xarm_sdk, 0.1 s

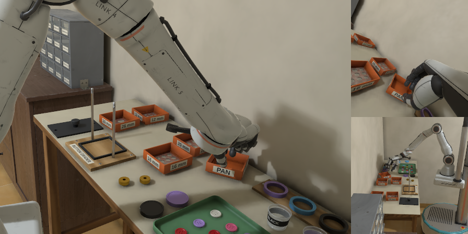R 680 183 882, 31 29 -91, 68 60 42, 21, tips 22 45 177, 34 88 178, 9 88 178, -14 57 94, -30 56 85. Base. Camera 179 -520 1331, 40 84 -38, 92 -39 9
arm.set_servo_cartesian([680.0, 182.8, 881.5, 155.0, -0.4, 131.8])
arm.set_gripper_position(134)
arm.move_thumb(21.6, 45.4, 176.8)
arm.move_index(33.8, 88.0, 178.0)
arm.move_middle(8.8, 88.3, 177.7)
arm.move_ring(-13.7, 57.2, 94.2)
arm.move_little(-30.5, 55.7, 84.7)
base.move(0.0, 0.0, 0.0)

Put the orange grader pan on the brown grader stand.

arm.set_servo_cartesian([687.6, 196.3, 868.3, 155.1, -0.4, 131.8])
arm.set_gripper_position(135)
arm.move_thumb(21.7, 45.1, 176.8)
arm.move_index(33.8, 88.2, 178.1)
arm.move_middle(9.1, 88.6, 177.9)
arm.move_ring(-13.7, 57.2, 94.3)
arm.move_little(-29.4, 55.7, 84.3)
